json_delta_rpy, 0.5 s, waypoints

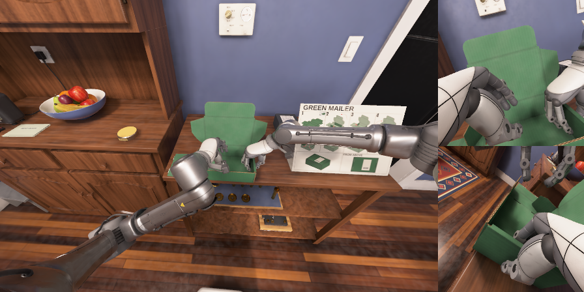R 631 -110 823, 0 0 -100, 3 100 0, 3, tips 17 39 134, 24 58 135, 5 59 133, -11 61 130. L 594 18 930, 40 -39 -83, -91 -9 -40, 32, tips 15 -27 134, 25 -74 135, 7 -75 135, -12 -75 131. Base. Camera 166 5 1364, 74 5 -67, 7 -100 0

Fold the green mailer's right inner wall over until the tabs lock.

{"right": {"position": {"x": -19.4, "y": -8.8, "z": 3.4}, "rotation": {"roll": -1.4, "pitch": 0.0, "yaw": -2.9}, "grip": 0.00, "thumb": {"thumb_x": -0.1, "thumb_y": 0.0, "thumb_z": -0.3}, "index": {"index_x": 0.1, "index_y": 0.4, "index_z": 0.1}, "middle": {"middle_x": 0.0, "middle_y": 0.8, "middle_z": 0.0}, "ring": {"ring_x": 0.0, "ring_y": 0.3, "ring_z": -0.5}}, "left": {"position": {"x": 17.6, "y": 117.5, "z": 0.0}, "rotation": {"roll": -7.4, "pitch": 8.7, "yaw": 0.2}, "thumb": {"thumb_x": 0.1, "thumb_y": 0.1, "thumb_z": 0.0}, "index": {"index_x": 0.0, "index_y": -0.2, "index_z": -0.1}}, "base": {"forward": -0.1, "left": 0.0, "turn_left": 0.0}}
